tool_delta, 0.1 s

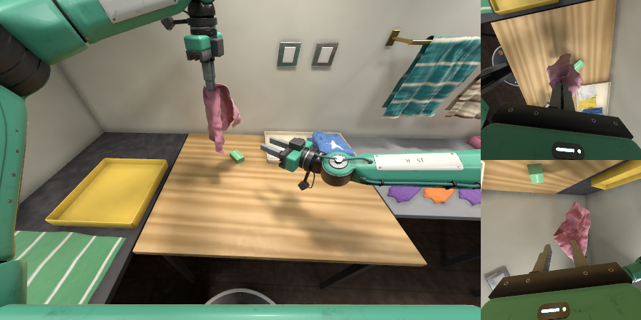R 94 325 422, -73 13 67, -68 -2 -73, 39. L -89 165 503, 0 100 0, 38 0 93, 2. Base. Head 0 43. Camera 1333, 0 69 73, 100 0 0

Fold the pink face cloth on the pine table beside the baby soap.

R496510506512501502500 L499502500499500485498 B500500500
